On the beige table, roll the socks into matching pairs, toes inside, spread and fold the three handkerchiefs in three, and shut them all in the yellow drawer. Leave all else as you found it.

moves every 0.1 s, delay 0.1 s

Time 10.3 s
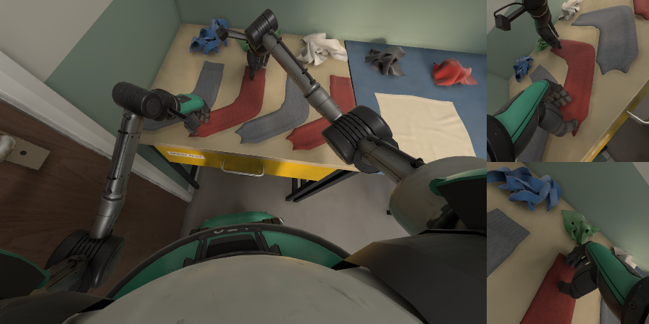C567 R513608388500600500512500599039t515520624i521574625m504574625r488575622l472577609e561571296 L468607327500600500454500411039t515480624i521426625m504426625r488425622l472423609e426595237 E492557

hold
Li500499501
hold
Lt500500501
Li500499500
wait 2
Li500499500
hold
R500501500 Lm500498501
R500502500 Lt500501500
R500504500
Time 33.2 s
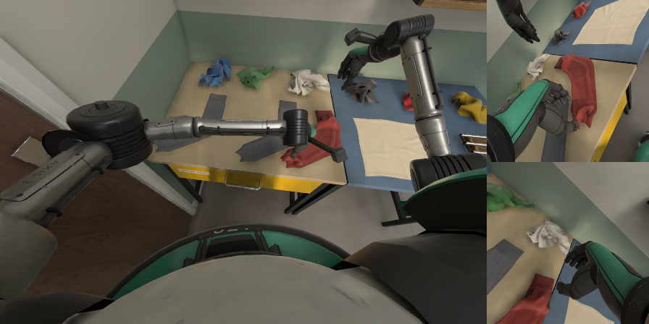C562 R592593382500600500512500599044t516517624i521576625m504576625r487576622l472578609e601572279 L546613323500600500440500420043t515482624i521424625m504424625r487424622l472421609e447556293 E492557

L493500501500498500500 B501498492
L491500501500498500500 B501497491
L490500500500498500500 B502497490
L489500501500498500500 B502497488
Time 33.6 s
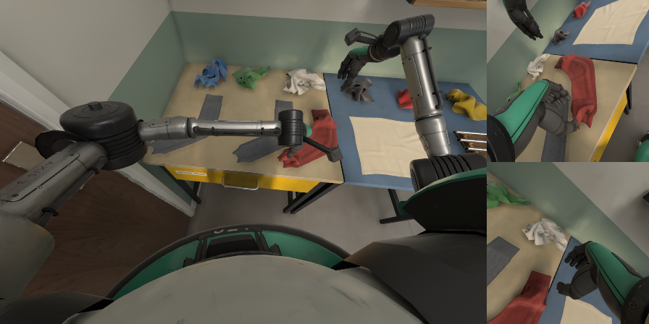C562 R592593383500600500512500599044t516517624i521576625m504576625r487576622l472578609e600572279 L543613323500600500442500419043t515482624i521424625m504424625r487424622l472421609e444557292 E492557

L487500501500497500500 B503497486
L485499501500497500500 B503496485
L484499501500497500500 B503495484
L483500501500496501500 B502495482
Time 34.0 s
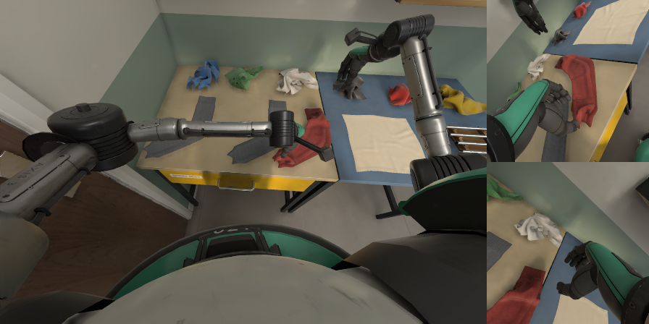C562 R592593382500600500512500599044t516517624i521576625m504576625r487576622l472578609e601572279 L538613323500600500445500417043t515482624i521424625m504424625r487424622l472421609e440557292 E492557

L482500500500496501500 B503495481
L481500500500496500500e484497499 B503494480
L480499500499496500500 B504494479
L479500500499495500500 B504494478
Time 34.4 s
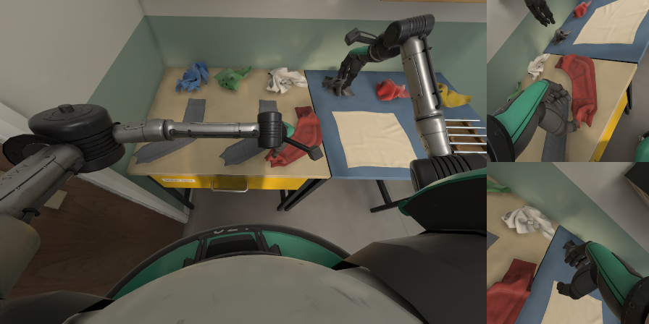C562 R592593382500600500512500599044t516517624i521576625m504576625r487576622l472578609e600572280 L530613324500600500450500414043t515482624i521424625m504424625r487424622l472421609e433557291 E492557

L478500499500495500500 B504494477
L476500499500495500500 B504493476
L477499497500495500500 B504493475
L477500498500495501500 B504493475
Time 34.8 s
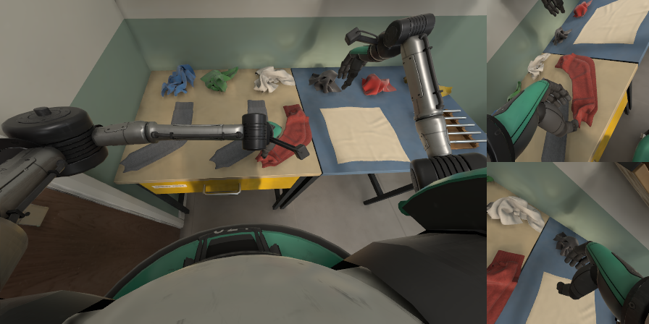C562 R592592382500600500512500599044t516517624i521576625m504576625r487576622l472578609e600572280 L521612323500600500456500410043t515482624i521424625m504424625r487424622l472421609e426557289 E492557

L476500498500495501500e481497494 B504492474
L475500497500495500500e480496493 B504492474
L475500496499495500500 B504493474
L475500495499495500500 B504493474
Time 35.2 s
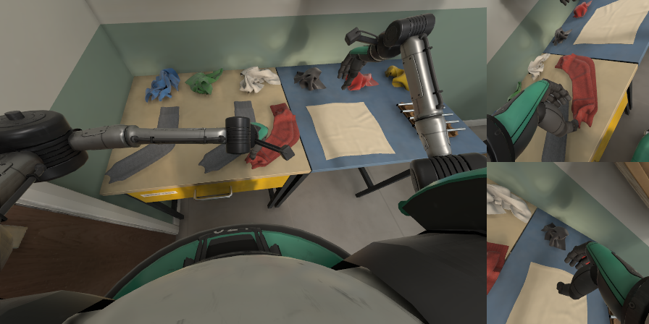C562 R592593382499600500512500599044t516517624i521576625m504576625r487576622l472578609e600572279 L511613322500600500462500407043t515482624i521424625m504424625r487424622l472421609e418556286 E492557

L474499495500495500500 B505492473
L475500495500495500500 B505492474
L476500495500495501500 B504493474
L476500495500495501500 B504493474
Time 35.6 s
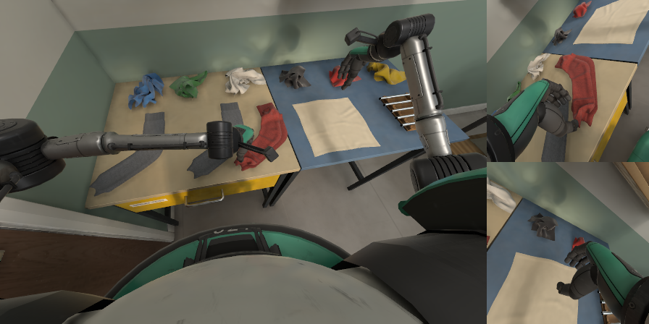C562 R592593382499600500512500599044t516517624i521576625m504576625r487576622l472578609e600572279 L501613320500600500469500405043t515482624i521424625m504424625r487424622l472421609e409556281 E492557

L476500493500494500500e483495489 B504493474
L477500493499494500500 B504493475
L478500494499495500500 B504493476
L479500493500496500500 B504493476
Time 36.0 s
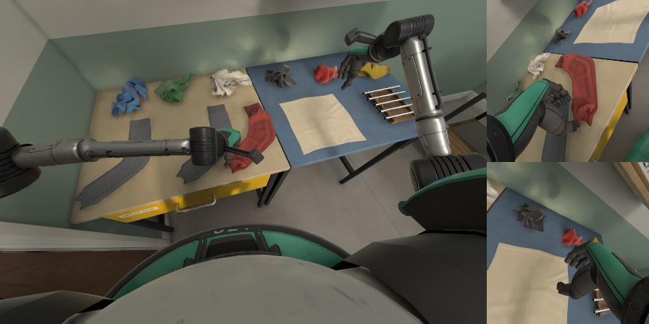C562 R592593383500600500512500599044t516517624i521576625m504576625r487576622l472578609e600572280 L491613317500600500477500403043t515482624i521424625m504424625r487424622l472421609e402555276 E492557

L479500493500496500500 B504493477
L480500493500496501500 B504494478
L481500493500496501500 B504494479
L482500493500496500500 B503495480
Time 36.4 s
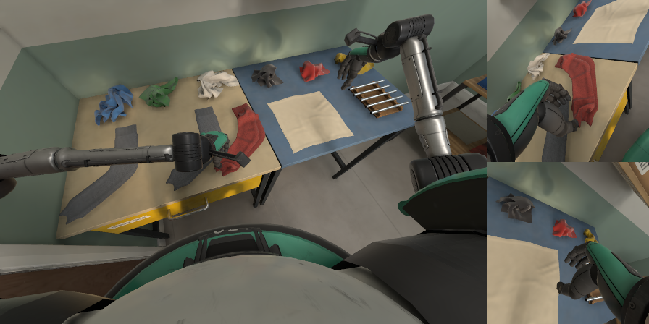C562 R592593383499600500512500599044t516517624i521576625m504576625r487576622l472578609e600572280 L483613314500600500482500402043t515482624i521424625m504424625r487424622l472421609e396554271 E492557

L483500493500496500500 B503495481
L485499493499496500500 B503495482
L485500493499497500500e490494491 B503495484
L487500494500497500500 B502496485
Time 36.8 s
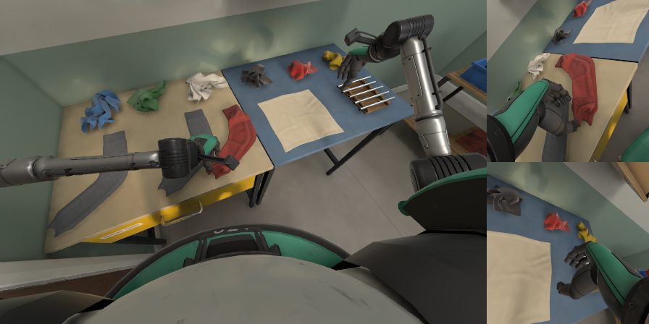C562 R592593383500600500512500599044t516517624i521576625m504576625r487576622l472578609e600572279 L477613312500600500488500401043t515482624i521424625m504424625r487424622l472421609e391553266 E492557

L488500495500497500500 B502496487
L490499495500497500500 B502496488
L491499495 B502497490
L493500496500499500500 B502498491
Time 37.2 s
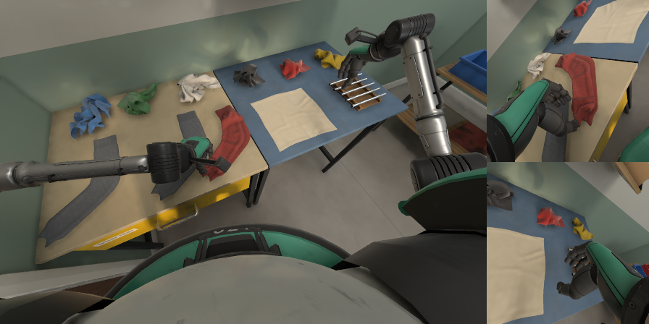C562 R592592382500600500512500599044t516517624i521576625m504576625r487576622l472578609e601572279 L472612309500600500492500400043t515482624i521424625m504424625r487424622l472421609e388551262 E492557

L494500497500499500500 B501498493
L495500498 B501498494
L496500498500499500500 B500499496
hold
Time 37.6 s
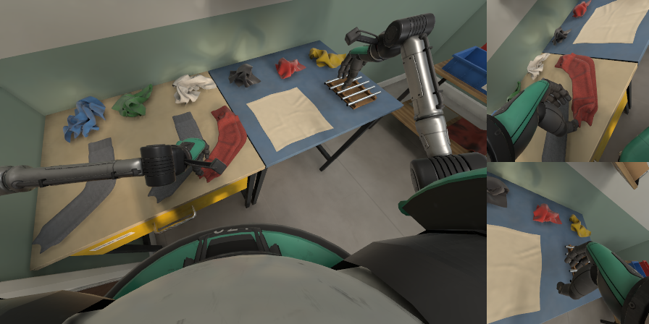C562 R592593382500600500512500599044t516517624i521576625m504576625r487576622l472578609e601572279 L470612308500600500493500400043t515482624i521424625m504424625r487424622l472421609e387550260 E492557

hold
hold
hold
hold
L502507503500507500500
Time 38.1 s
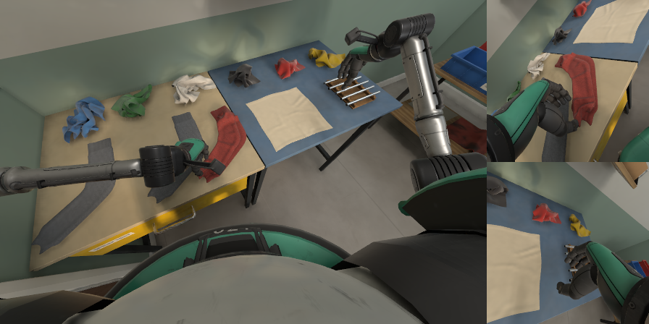C562 R592593382500600500512500599044t516517624i521576625m504576625r487576622l472578609e601572279 L469613308500600500493500400043t515482624i521424625m504424625r487424622l472421609e386550260 E492557

L504514505500514500500l500501500
L504517506500517500500
L504516506501517500500
L504515506501517500500
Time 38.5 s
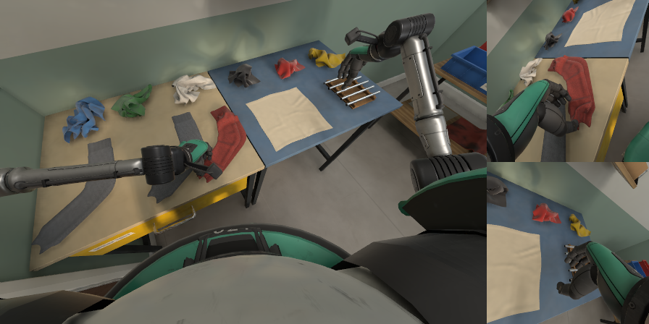C562 R592593382500600500512500599044t516517624i521576625m504576625r487576622l472578609e601572279 L471617310500600500478500402043t515482624i521424625m504424625r487424622l472422609e386550259 E492557

L503515504500518500500t500499500r500501500
L502513503500518500500i500501500m500501500
L501512502500516500500
L501511501500510499500
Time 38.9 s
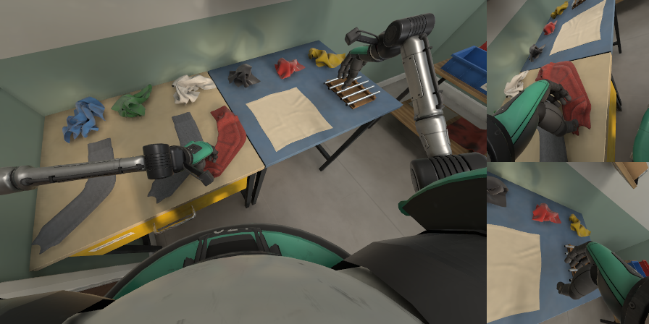C562 R592593382500600500512500599044t516517624i521576625m504576625r487576622l472578609e601572279 L472623312499600500455500411042t515482624i521424625m504424625r487424622l472422609e386550259 E492557

L500510500
L500509499
L500508500
L500508500e502501503
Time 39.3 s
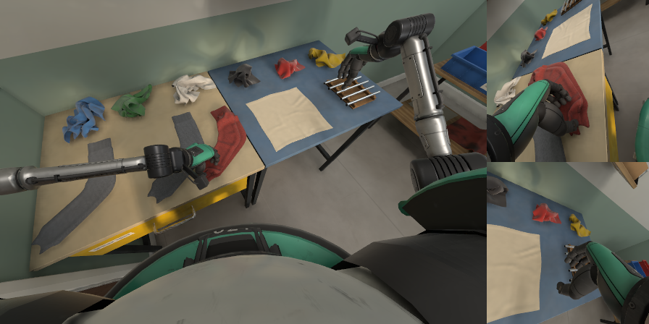C562 R592593382500600500512500599044t516517624i521576625m504576625r487576622l472578609e601572279 L472627312500600500447500415041t515481624i521425625m504425625r487425622l472422609e386550259 E492557

L500507500
L500504500
L500503499500500501500m500499501
hold
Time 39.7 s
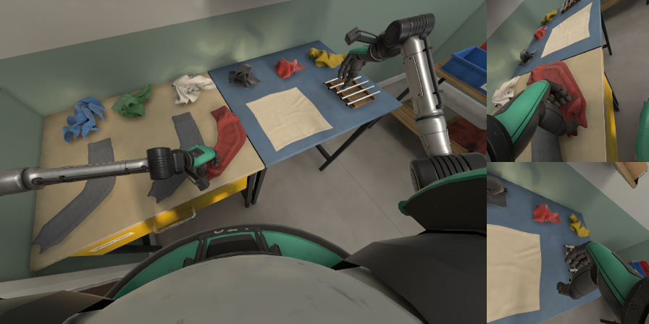C562 R592592382500600500512500599044t516517624i521576625m504576625r487576622l472578609e601572279 L472629312501600500447501415041t515481624i521426625m504426625r487425622l472422609e386551260 E492557

Lm500498501
Lt500498500i500501501m500501501r500502500l500502500
Lt501493499i500502500m500501500r500506500l500506500
Lt501487498i500506499m500503500l500506500
Lt501484497i500508498m500504499r500505500l500505500
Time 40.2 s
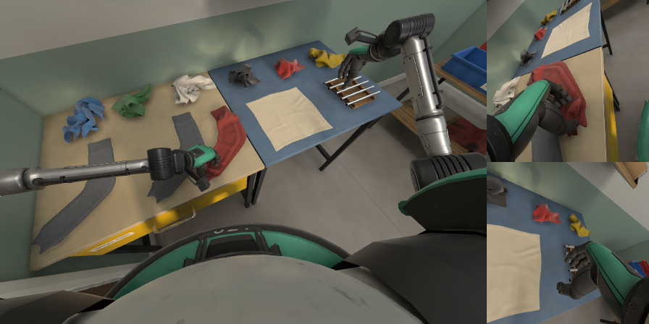C562 R592592382500600500512500599044t516517624i521576625m504576625r487576622l472578609e601572279 L472629313500600501447501415038t515480624i521427626m504427625r487427622l472424609e386551260 E492557

Lm500504499r500503500l500504500
Lt500492498i500506499m500504499r500504500l500504500
Lt500495499i500505500m500504500l500504500
Lt500496499i500505500r500503500
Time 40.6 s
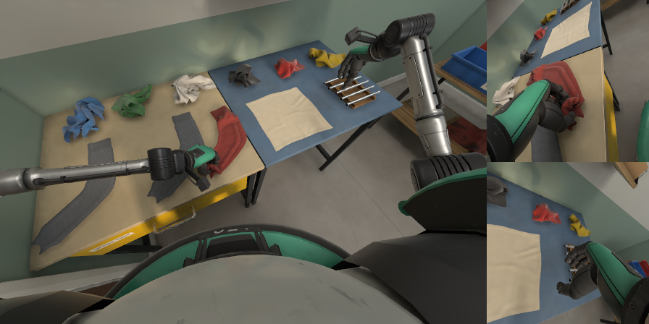C562 R592592382500600500512500599044t516517624i521576625m504576625r487576622l472578609e601572279 L472630312500600501447501415017t516464621i521433624m504432624r487432622l472431609e386551260 E492557

Lt500496499i500505499m500503500r500503500l500503500
L499502499t500495499i500505499m500503500r500504500l500503500
Lm500503500
Lt501496499i500504499l500502500
